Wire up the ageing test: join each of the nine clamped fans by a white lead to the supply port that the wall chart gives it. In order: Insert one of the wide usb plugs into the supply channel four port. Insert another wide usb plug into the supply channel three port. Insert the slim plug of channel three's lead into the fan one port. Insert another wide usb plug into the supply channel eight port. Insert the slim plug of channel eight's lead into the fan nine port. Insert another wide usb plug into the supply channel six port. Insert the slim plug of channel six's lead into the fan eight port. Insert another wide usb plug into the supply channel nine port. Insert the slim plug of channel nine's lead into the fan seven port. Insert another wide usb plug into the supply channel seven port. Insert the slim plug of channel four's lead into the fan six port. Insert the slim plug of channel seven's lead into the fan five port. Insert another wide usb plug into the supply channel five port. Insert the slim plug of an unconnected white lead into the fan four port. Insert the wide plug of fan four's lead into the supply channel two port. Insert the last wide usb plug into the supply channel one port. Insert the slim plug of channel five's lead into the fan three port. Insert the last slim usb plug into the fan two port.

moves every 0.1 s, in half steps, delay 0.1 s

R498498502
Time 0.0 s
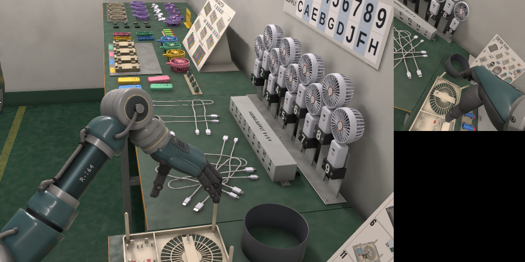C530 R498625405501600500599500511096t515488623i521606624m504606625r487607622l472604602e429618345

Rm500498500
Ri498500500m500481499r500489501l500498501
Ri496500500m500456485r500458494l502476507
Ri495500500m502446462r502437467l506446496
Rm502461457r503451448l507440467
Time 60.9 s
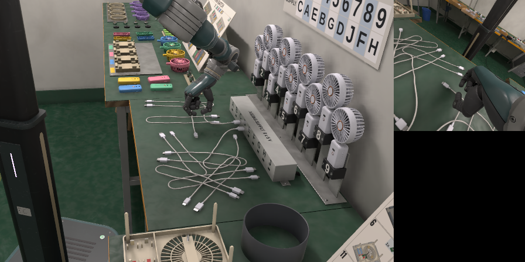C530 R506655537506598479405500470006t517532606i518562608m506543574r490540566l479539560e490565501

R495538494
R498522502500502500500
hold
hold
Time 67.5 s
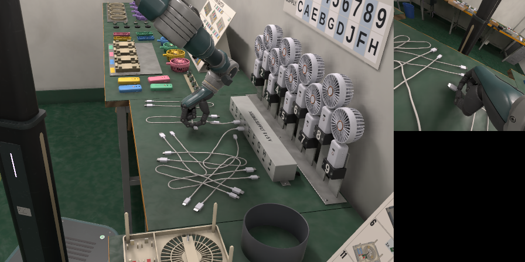C530 R503662531505597476402500480000t518538607i519552608m507545563r490543557l478542552e488567499

R497454560500438496500
R504450569501432494500t502513492i503487491m500500499r500500499l500500499e520492544
R512452571499430494500t502516490i503485489e516500550
R522456576495430490500t502515491i503486490e511506555
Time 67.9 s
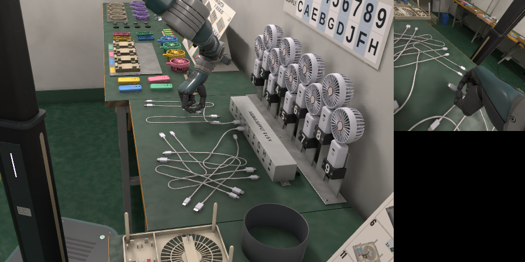C530 R504652544517597483420503440000t518538607i519552608m507545563r490543557l478542551e493564506

R531460579495432486500t502512493i503488492e509508559
R539464582496434482500e505508555
R545466580496434480500e508502551
R548468578500440482500t502513492i503487491e514486549
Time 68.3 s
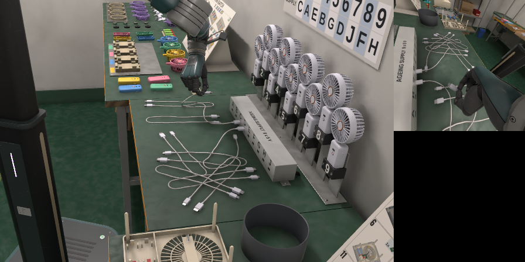C530 R511644562534594492461507408000t517538607i519551608m507545562r490543556l478542551e495565517

R552468575501448484500t502516490i503485489e515480541
R554468571503458488500t502515491i503486490
R553468567502466494500i503485489
R553470563502474498500i503486490
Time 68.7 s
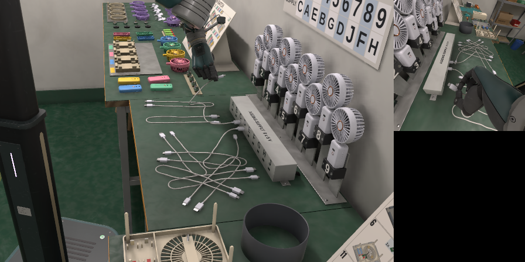C530 R523637579544589508500509400000t518538607i519552608m507545562r490543556l478542551e498562527

R551474559502480502500t502513493i503488492
R546484550501484514500t502514491i503486490
R539496541498488526500t503517489i504484488
R524510524495492530500t503519487i504482486
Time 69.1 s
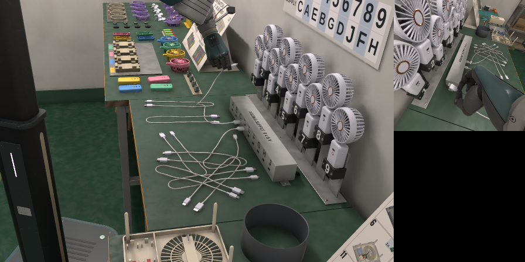C530 R533632591541590515515509402000t517538607i519552608m507545562r490543556l478542551e498561534

R507516509496496528500t503521485i505480484
R498510498499498516500t503523484i505479482
Rt503520487i504482485r500501499
Rt502515491i503485489m500501499l500500499
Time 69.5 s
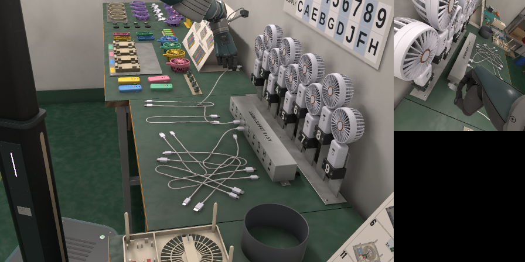C530 R537635596521597513518510402000t517538607i519552609m507545562r490543556l478542551e497562540

Rt502512493i503488491
Rl501500500
Rm500499500
hold
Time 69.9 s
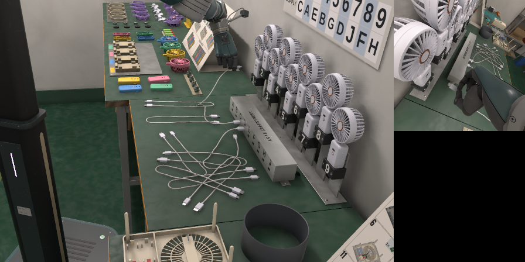C530 R537634595521597514518510402000t518538607i519552609m507546562r490544555l477542550e497562539

hold
hold
hold
hold
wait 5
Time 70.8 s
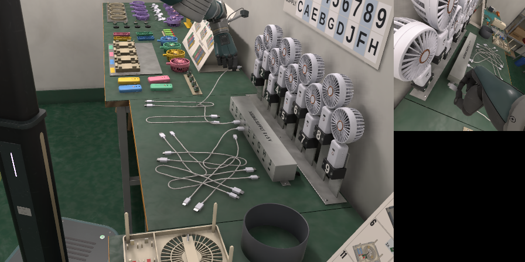C530 R537634595521597514518510402000t518538607i519552609m507545562r490544555l478542550e497562539

hold
hold
hold
hold
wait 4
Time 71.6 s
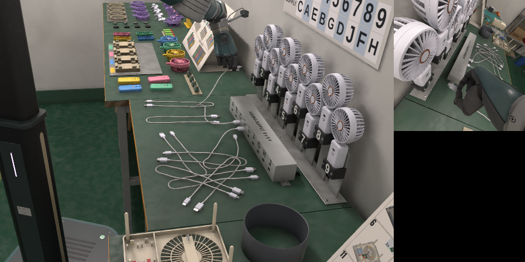C530 R537634595521597514518510402000t518538607i519552609m507545562r490544555l478542550e497562539

hold
hold
hold
hold
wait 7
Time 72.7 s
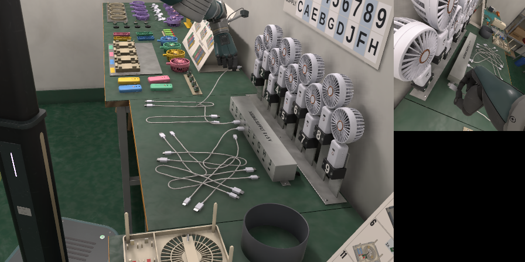C530 R537634595521597514518510402000t518538607i519552609m507545562r490544555l478542550e497562539

hold
hold
hold
hold
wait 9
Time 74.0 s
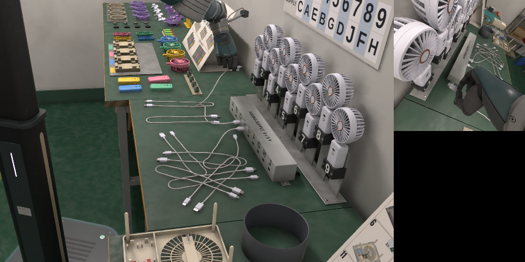C530 R537634595521597514518510402000t518538607i519552609m507545562r490544555l478542550e497562539

hold
hold
hold
hold
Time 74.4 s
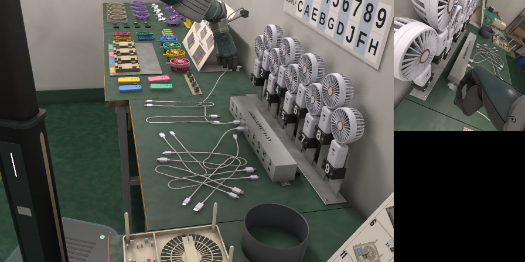C530 R537634595521597514518510402000t518538607i519552609m507545562r490544555l478542550e497562539

hold
hold
hold
hold
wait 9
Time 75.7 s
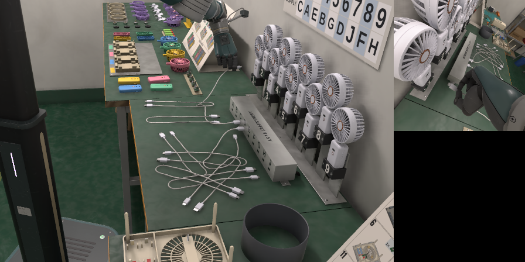C530 R537634595521597514518510402000t518538607i519552609m507545562r490544555l478542550e497562539

hold
hold
hold
hold
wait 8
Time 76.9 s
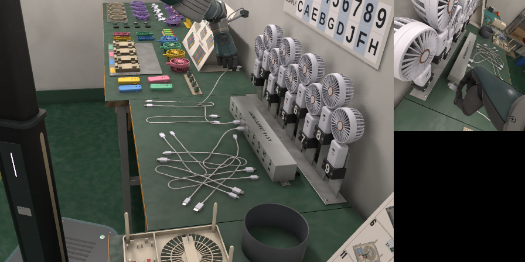C530 R537634595521597514518510402000t518538607i519552609m507545562r490544555l478542550e497562539

R514498501500498500500
R534500505500496498500t501510494i502490493m500500501
R545500510500496496500t501509495i502491494
R547500510500496496500t501508495
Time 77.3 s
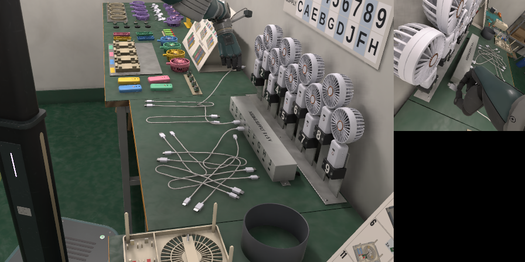C530 R543635596521597514520510402000t518538607i519552609m507545562r490544555l478542550e497562541

R536498507
R520496502t501508496i502492495
R508496499t501507496
R504498500i502493495
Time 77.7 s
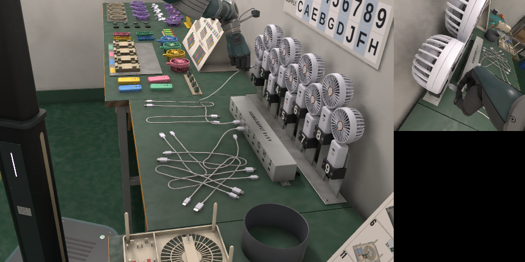C530 R550635598522596514521510403000t518538607i519551609m507545563r490544555l478542550e496562546

R502498500
R502498500
R502498498
R502498498
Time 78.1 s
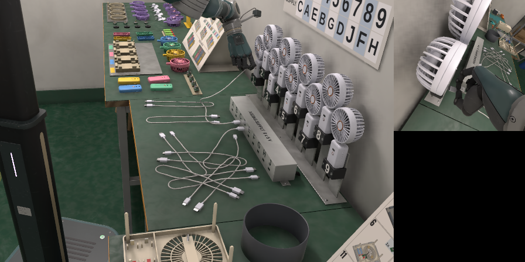C530 R551635598522596514521510403000t518538607i524550608m507545563r490544555l478542550e496562547

hold
R500496500
R500494500
R500492500
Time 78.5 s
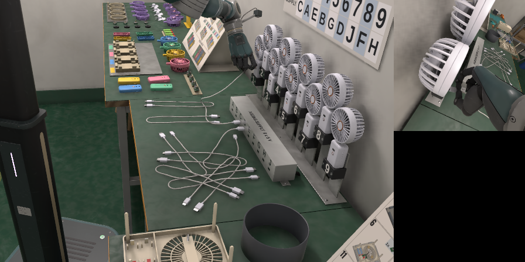C530 R552635598522596514521510403000t517538607i524550608m507545563r490544555l478542550e496562547

R500490500
R500488500
R500490498
R502490496t501509495i497493495r500500501
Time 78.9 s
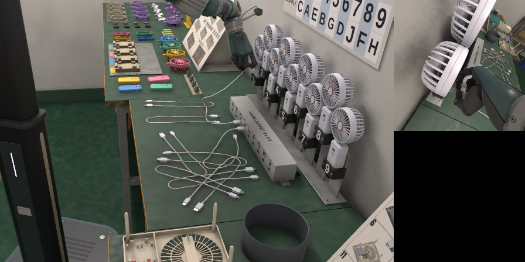C530 R552633599523596514521510403000t517538607i524550608m507545563r490544555l478542550e496561548

R500492496t501507497i497495497
R499492494500500498500t502507496
R494496496503502490500i499494496
R494500496507502483500
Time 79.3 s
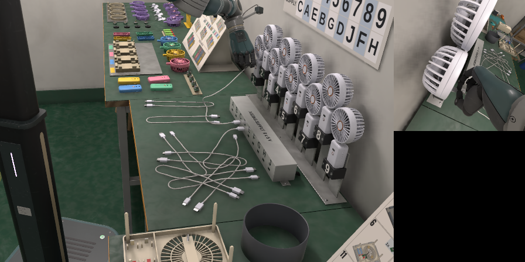C530 R553632598523596515521510403000t516538607i521551608m507545563r490544556l478542550e496560547

R494502498510504477500
R496500498508504477500
R496500500505502486500
hold
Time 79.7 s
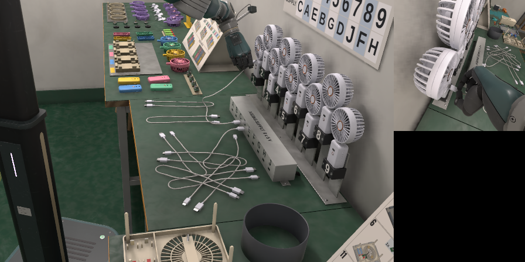C530 R553632598539590519521512403000t516538607i520551608m507545563r490544556l478542550e497561542

hold
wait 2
R496498496
hold
R496496496
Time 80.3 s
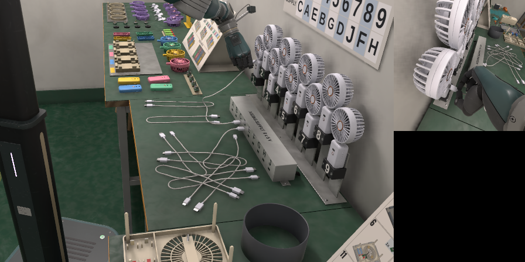C530 R553632598539590520521512403000t516538607i520551608m507545563r490544556l478542550e497561542

hold
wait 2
R496498498
R494498498
R494498498
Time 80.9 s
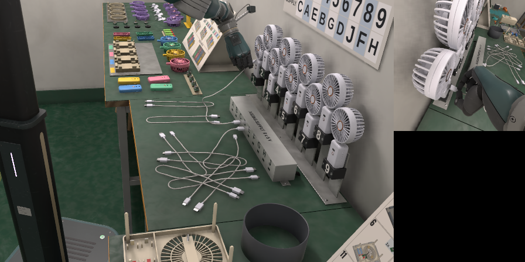C530 R553632598539590520521512403000t516538607i520551608m507545563r490544556l478542550e497561541

R492498497
R490498497
R488500497500502502500
R482500496499506506500
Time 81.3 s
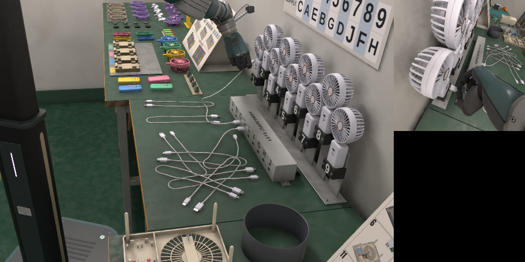C530 R551632598539590520521512403000t516538607i520551608m507545563r490544556l478542550e497561541

R476502496499506510500
R474502494499506510500
R474502494499506510500
R474502494499506510500
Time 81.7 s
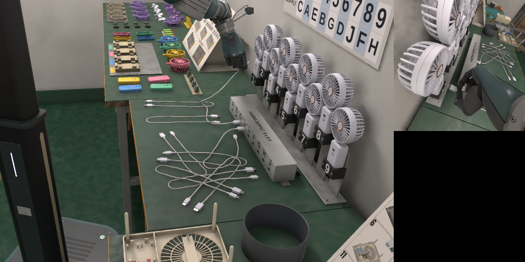C530 R547633597534593517515513402000t516538607i520551608m507545563r490544556l478542550e497561541

R474504494499506508500
R474504494499506508500e494512501
R474502494499506510500
R474502494499506510500
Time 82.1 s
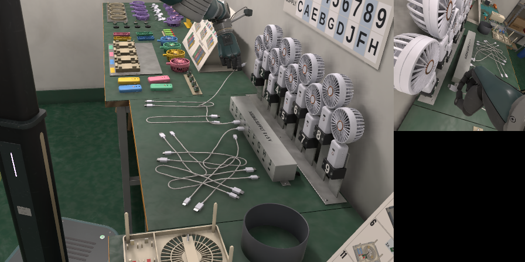C530 R542634596528595516510513401000t516538607i520551608m507545563r490544556l478542550e497562541

R474502496501508510500
R474504496501508510500
R476504494499506508500
R480502494499504506500
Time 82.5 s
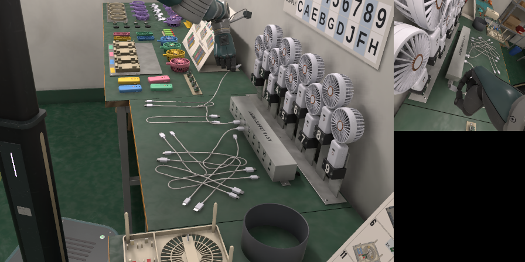C530 R537635595522597514504514401000t517538607i520551608m507545563r490544556l478542550e496563540

R484502495501504506500
hold
R496498498
hold
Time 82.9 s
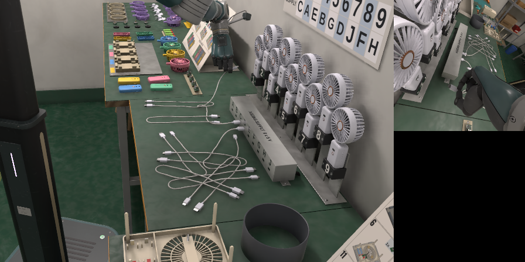C530 R534636595519597514501514401000t517538607i520551608m507545563r490544556l478542550e496564540

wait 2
R510498501
R524498506498498498500
R541498510496498498500
R553498513496498498500
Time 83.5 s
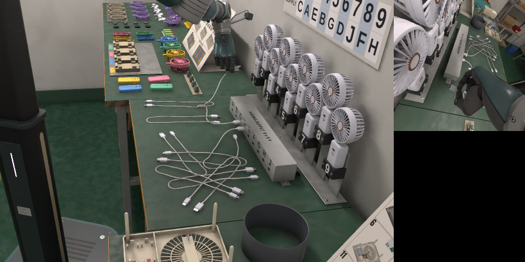C530 R537636595519597514502514401000t517538607i520551608m507545563r490544556l478542550e496564542

R549498510496500498500
R538496507t502508496i501492495
R522496504t502509495i501491494
R512498501t502507496i501493496
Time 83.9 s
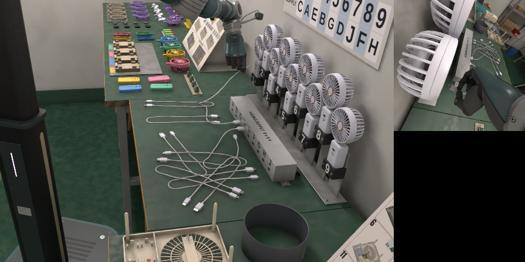C530 R548636598520597511502511401000t517538607i520551608m507545563r490544556l478542550e494563551

R506498499
R504496498
R502498500i498494496
R500498500
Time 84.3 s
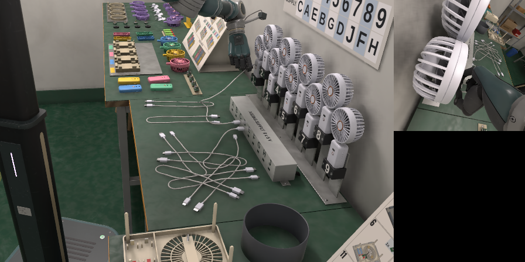C530 R550636598520597511502511401000t517538607i523550608m507545563r490544556l478542550e493562554

R500498498
R502498498
hold
R500496500
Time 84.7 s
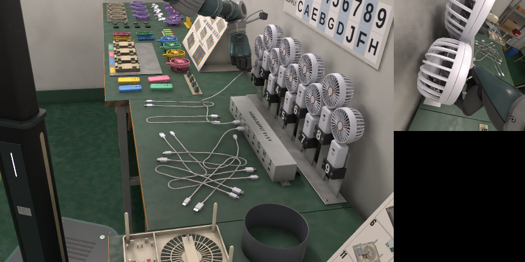C530 R551636599520597511502511401000t517538607i521551608m507545563r490544556l478542550e493562555

R500492500
R500490500
R500488498t502509495i500492494
R502488498t502510495i500491494
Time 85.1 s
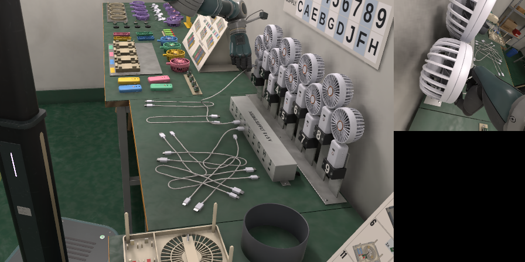C530 R551636599520597511502511401000t516538607i521551608m507545563r490544556l478542550e493562556

R502488498t503511494i501490493
R504486498t503512493i501488492
R504486496t504513492i502487491
R502488496
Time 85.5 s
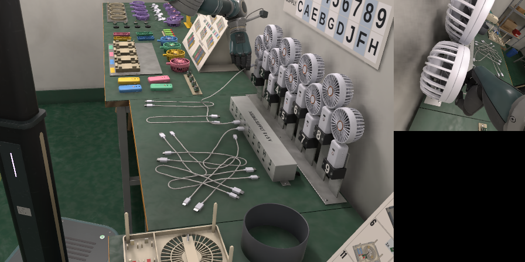C530 R552634599520597511502511401000t515539607i519551609m507545563r490544556l478542550e493561555

R500488496
R501488494
R499488494
R499490492500500498500
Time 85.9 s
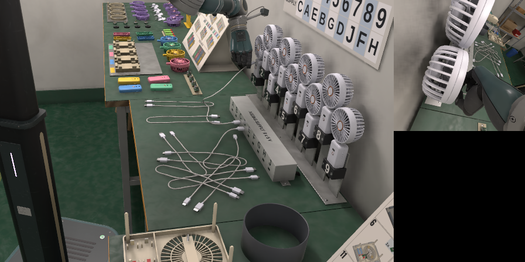C530 R552632599520597511502511401000t515539607i519551608m507545563r490544556l478542550e494561555

R496496496501502488500t504510495i502491494r500500499
R494500498504504478500t503506497i501493496
R492502497504504472500
R494500498504504472500
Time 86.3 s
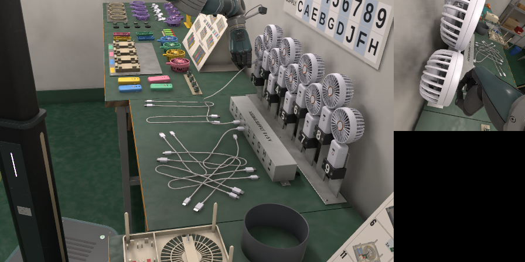C530 R552632598526596512502512401000t515539607i519551608m507545563r490544556l478542550e495561551

R496500498504502482500
hold
hold
hold
